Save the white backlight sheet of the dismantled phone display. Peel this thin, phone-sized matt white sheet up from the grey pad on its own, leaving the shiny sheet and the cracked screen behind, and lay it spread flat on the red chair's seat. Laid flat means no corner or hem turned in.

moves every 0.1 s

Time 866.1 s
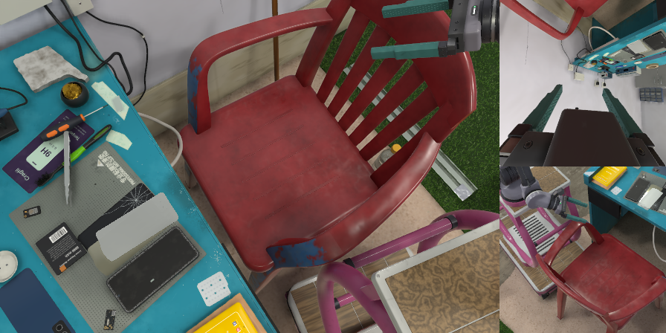C569 R553633359417549526468497405080e618518296

R500499499
R495503497502499498500
R487509495505497495500
R478516492509494492500
R471522490512491488500
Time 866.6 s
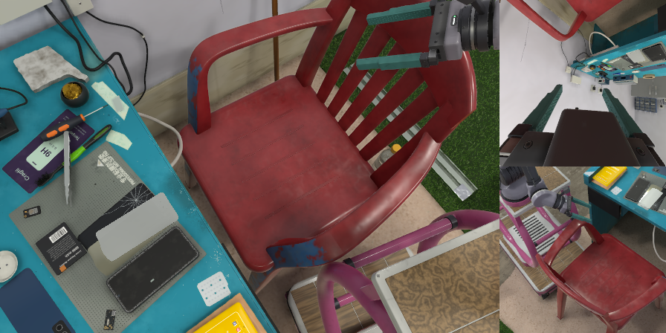C569 R546639357419553526474508404080e615518298

R467527488515488485500
R464529487517485483500
R464530487517482483500
R466530486516480484500
R468530487516479486500
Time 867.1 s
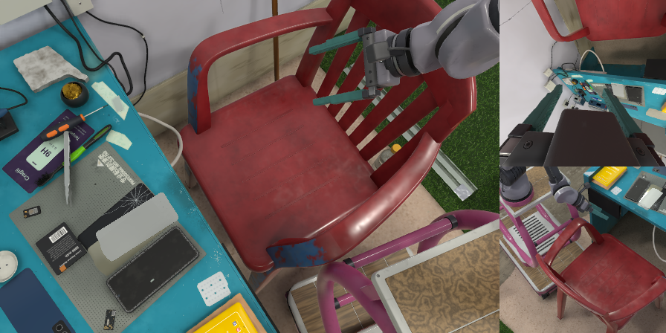C569 R528655351430569521513540409080e600523304

R469530488515477488500
R470530488513475489500
R470530488512474491500
R471530487511473494500
R472531487510472496500
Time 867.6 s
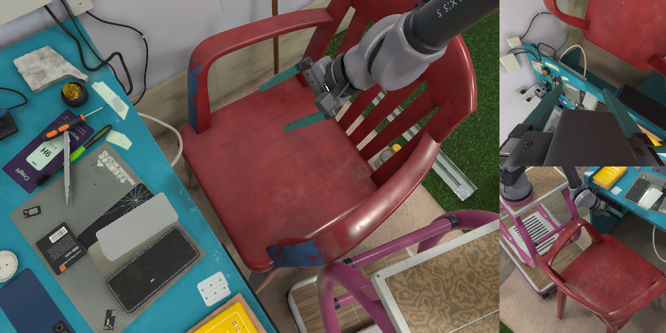C569 R511672344436576505558553439080e582534312

R473531488509472499500
R473532488508471502500
R474533488507471505500
R475534488507472508500
R475534488506473511500e483546537
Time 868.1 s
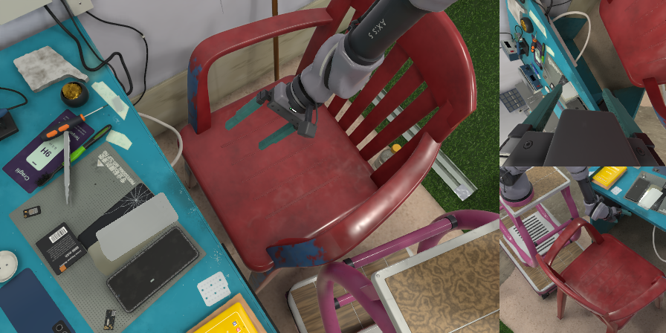C569 R497691338433572481574565485080e568552326

R475535488505474514500
R473534486505475517500
R470533483504477519500
R464531480504479521500
R459528475504481522500
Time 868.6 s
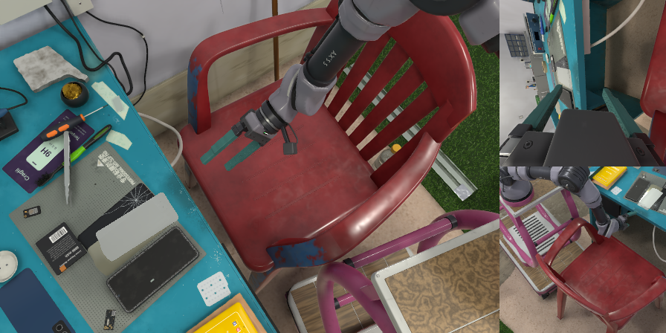C569 R479710329426550455547586519080e561583345

R456524472502487517500
R456520471501495508500
R460515473
R466510477
R474507482
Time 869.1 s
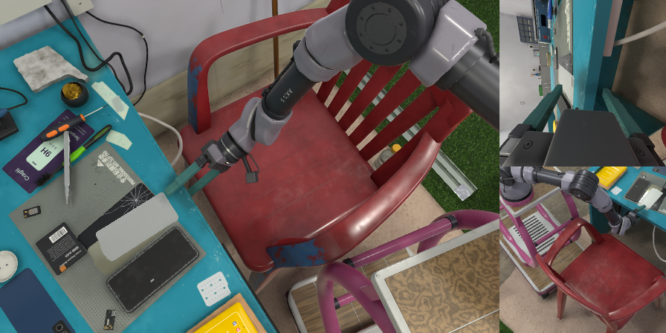C569 R458719315425543449535590524080e550604342

R481505486
R488503491
hold
hold
hold
hold
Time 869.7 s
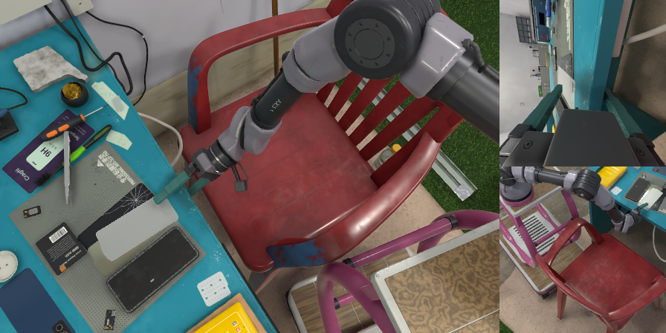C569 R454721312425543450536590524080e546607339

hold
R502497500
hold
R501498499
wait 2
R501505500500500501500
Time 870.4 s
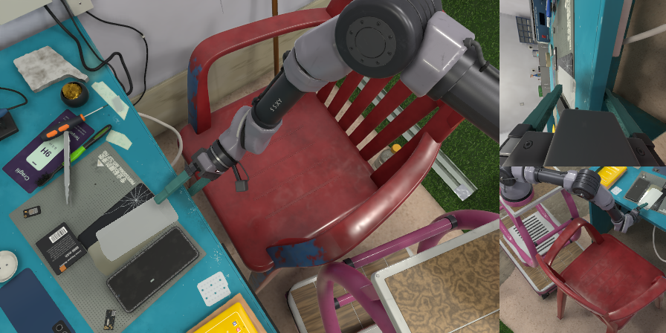C569 R454720312425543450536590524080e546606339

R501511501
R502511501
R502507501
R505505503
R508504505
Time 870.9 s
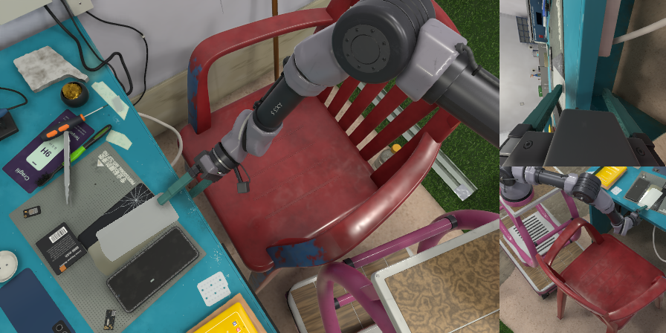C569 R455725313424542450535591523080e547611341

R513503507500501500500
R516502509
R517500511
R518500510
R518500510e507496506
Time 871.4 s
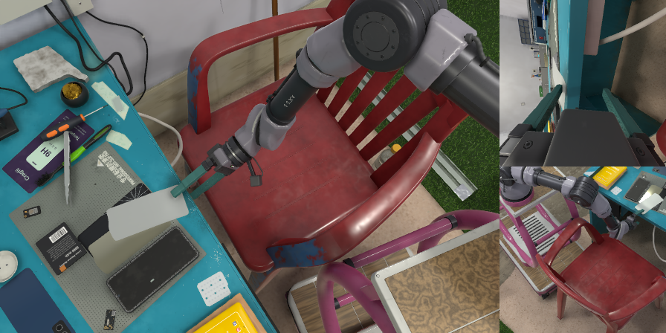C569 R463726318424541450534591523080e551611345

R517501510
R517501510
R516500510500499499468
R508494504
R497484496501500500460
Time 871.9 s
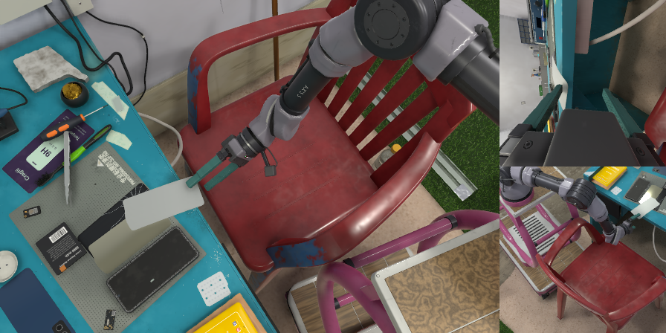C569 R470725323424542449535591523080e555609348

R491478492501500500460
R489476492500500500460
R491481493500500500468
R495486495
R498492498
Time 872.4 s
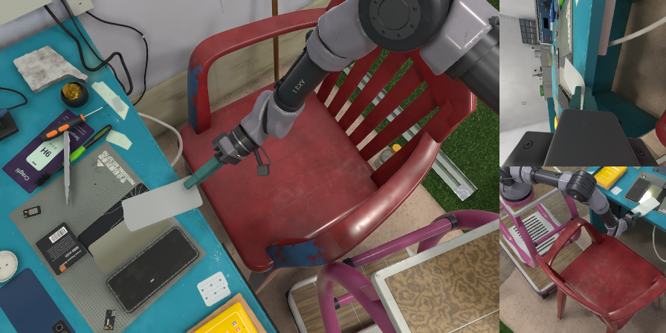C569 R466716320424542450535591523006e554600345

R499496499
hold
R500499499500500500495
hold
hold
hold
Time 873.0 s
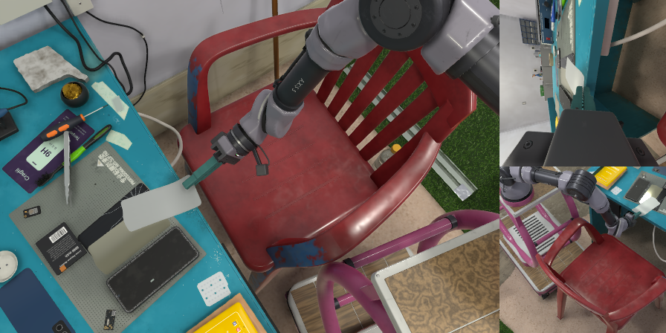C569 R465715320424542450535591523002e553600345

R502494500
R505487502
R510479506
R515473509
R519472511
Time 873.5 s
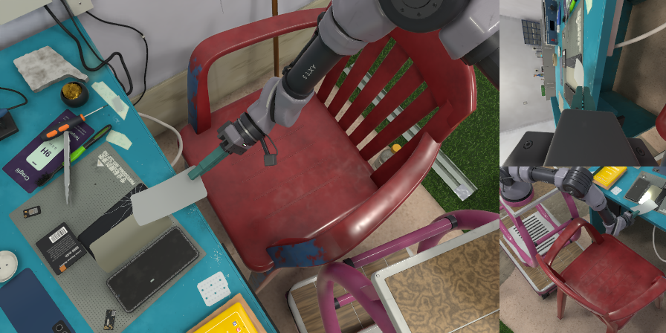C569 R470706323424542450535591523002e557592346

R521473512
R519479511
R515485509
R510491505
R505496501
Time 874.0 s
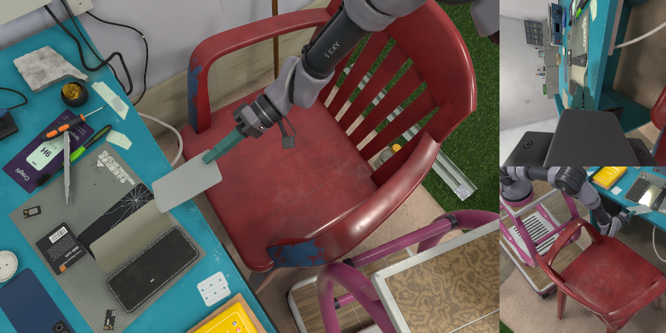C569 R478698328424542450535591523002e564583348

R501498500
hold
hold
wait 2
R499499498
hold
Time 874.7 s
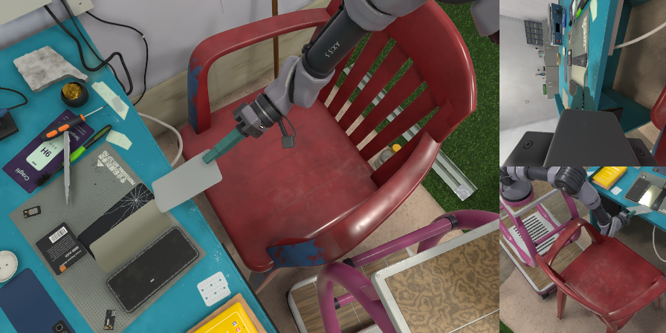C569 R478698328424542450535591523002e565583348

hold
hold
R506500507
R513501515500501499500e506498503
R520503524501506495500
R523505530503512491500
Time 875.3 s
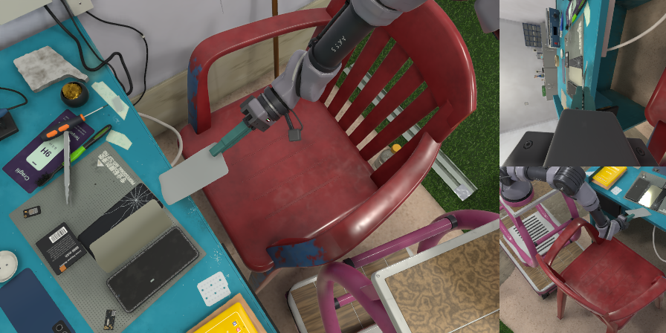C569 R482699334424545453539590522002e567581349

R526511536504517488500
R526517537504520487500
R523522535503521486500
R521526533502523486500
R518529530502524487500
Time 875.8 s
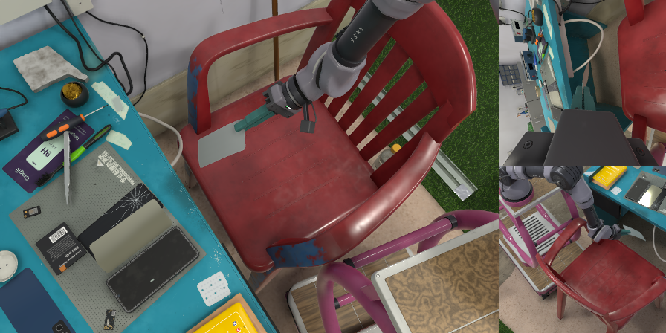C569 R495709354425564484564576508002e567576346

R516532527502524489500
R513536523501524489500
R512539521500525490500
R512542519500525491500
R515546516500525491500
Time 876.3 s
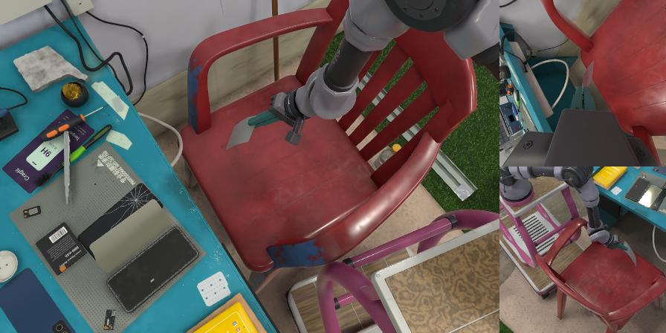C569 R503729367439578515574563476002e553585339

R517550512500522492500
R520553507500518494500e473546487
R520549500500511497500e484545495
R520542494e491541500
R521534488e494534500
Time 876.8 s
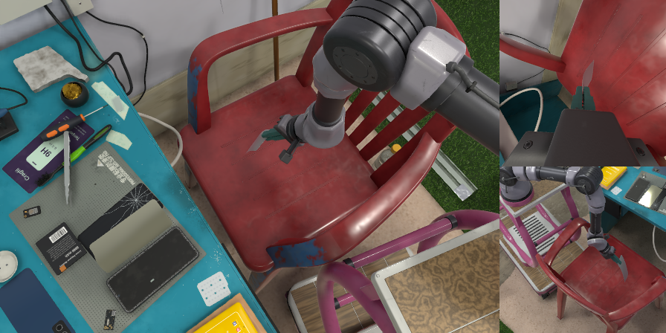C569 R513756370452583529571556457002e542607334

R522528486e496528500
R523527485499500498500e498525501
R522527485498500496500e499523501
R521529486497500495500
R519530487496500494500
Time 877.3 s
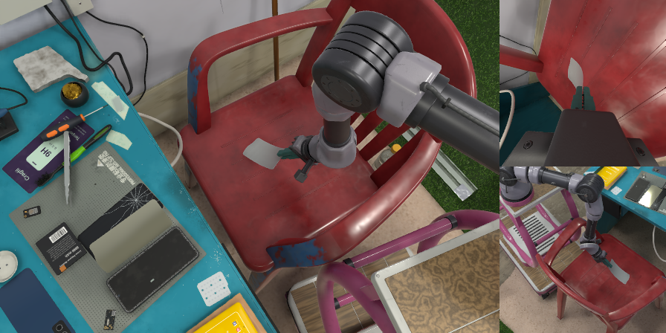C569 R525772363456586527573552455002e541621334

R516530489496500494500
R513527491497500495500
R510522494498500496500
R507516496498500497500e504513503
R503508497e504507504
